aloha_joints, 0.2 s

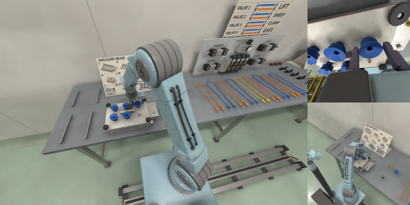R joints -29 28 -5 108 -10 52 6, 488 204 94, 0 0 -100, 4 -100 0, 52. Torso joints 499. Base. Camera 17 168 624, 65 -14 -75, -21 -98 0
[-0.511, 0.481, -0.091, 1.892, -0.171, 0.899, 0.105, 0.73, 0.499, 0.000, 0.000, 0.000]

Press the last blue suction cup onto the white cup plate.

[-0.505, 0.453, -0.094, 1.873, -0.192, 0.956, 0.083, 0.73, 0.499, 0.000, 0.000, 0.000]
